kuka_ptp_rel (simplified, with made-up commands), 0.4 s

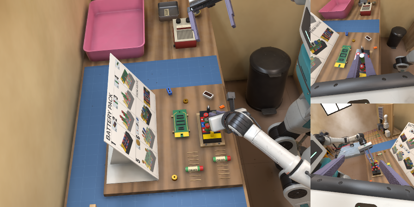R joints 64 46 -36 92 -54 86 -23, 455 -106 363, -12 90 -41, 90 -7 -42, 128. L joints 36 48 -39 110 -94 64 -34, 472 94 127, 21 -72 -67, -96 -27 -1, 17. Torso joints 350. Base. Camera 606 1026 1266, 6 -66 -75, -100 1 -9

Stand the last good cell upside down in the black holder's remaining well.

L: PTP_REL {A1 -1.90, A2 -0.33, A3 -0.70, A4 -1.16, A5 -0.81, A6 -1.78, A7 -2.01}
L: GRIP(0.0)
